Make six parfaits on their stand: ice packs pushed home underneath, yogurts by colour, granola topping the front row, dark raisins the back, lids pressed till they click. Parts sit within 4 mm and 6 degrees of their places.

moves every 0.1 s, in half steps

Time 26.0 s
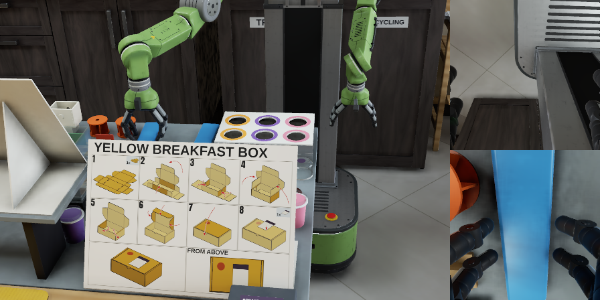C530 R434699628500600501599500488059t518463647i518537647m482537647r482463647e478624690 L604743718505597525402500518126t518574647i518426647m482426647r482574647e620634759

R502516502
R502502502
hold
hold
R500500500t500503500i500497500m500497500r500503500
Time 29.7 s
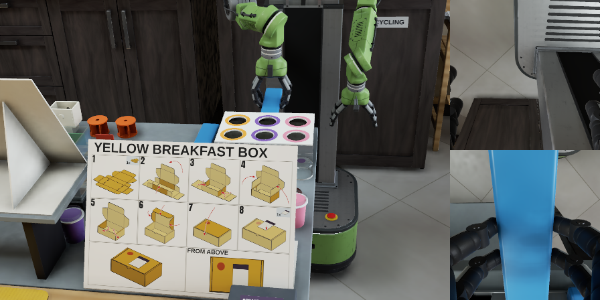C530 R528694663499600501599501483046t518470647i518531647m482531647r482470647e509639736 L604743718505597525402500518126t518574647i518426647m482426647r482574647e620634759

R506532501
hold
hold
R498500500
R498502498
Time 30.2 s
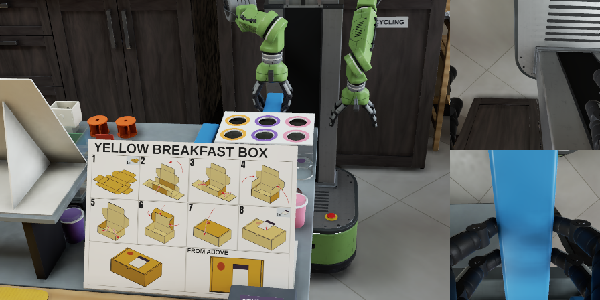C530 R528699663500600500598500482046t518470647i518531647m482531647r482470647e508641737 L604743718505597525402500518126t518574647i518426647m482426647r482574647e620634759

R497502488500498498500
R496502476
R495500473
R496500478
R497498486
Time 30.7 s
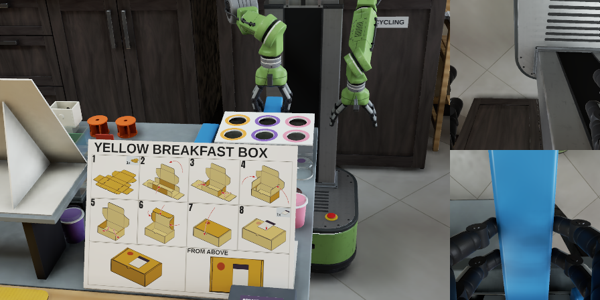C530 R527699657501600500599499483046t518470647i518531647m482531647r482470647e510641732 L604743718505597525402500518126t518574647i518426647m482426647r482574647e620634759

hold
hold
hold
hold
R500500502
hold
